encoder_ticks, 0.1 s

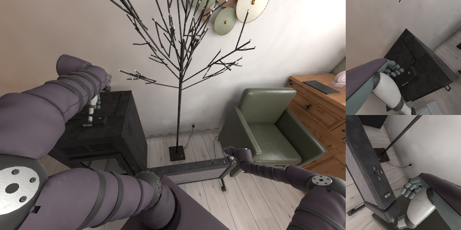R joints 12 70 12 96 -144 13 56, 656 -57 566, 20 -31 -93, 42 88 -21, 59, tips 15 5 139, 20 79 141, 4 79 141, -13 80 136, -27 81 121. L joints 36 -32 -11 119 -43 57 11, 137 619 1084, -38 3 -93, -57 -80 21, 114, tips 15 24 137, 21 -109 141, 4 -109 140, -13 -110 136, -28 -111 118. Torso joints 428. Camera 48 62 1479, 56 43 -71, 61 -79 0
2186,2845,2180,3142,406,2201,2687,59,15,5,139,20,79,141,4,79,141,-13,80,136,-27,81,121,2459,1684,1927,3400,1557,2691,2179,114,15,24,137,21,-109,141,4,-109,140,-13,-110,136,-28,-111,118,428

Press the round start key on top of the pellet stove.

2141,2768,2151,3192,457,2174,2690,60,15,4,139,21,80,141,4,80,141,-13,81,136,-27,83,120,2478,1721,1859,3414,1528,2605,2169,114,15,24,137,21,-109,141,4,-109,141,-13,-110,136,-28,-111,118,428
